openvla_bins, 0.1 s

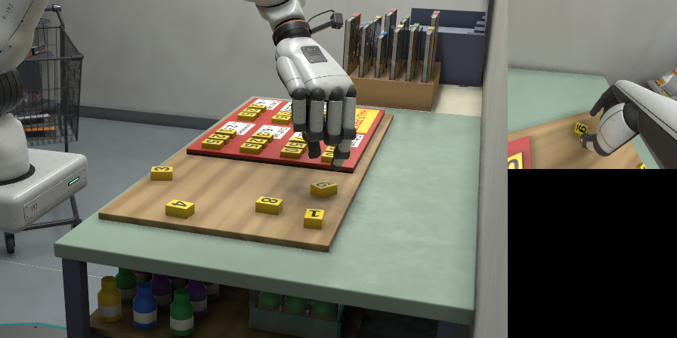R 121 -27 1235, 1 95 31, 44 27 -85, 28, tips 21 32 176, 21 101 178, 9 61 105, -14 57 94, -30 56 84. Base. Camera 1319, 2 -95 -33

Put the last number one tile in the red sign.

123 137 110 128 152 136 53 128 128 128 128 128 128 128 128 128 128 128 128 128 128 128 128 128 128
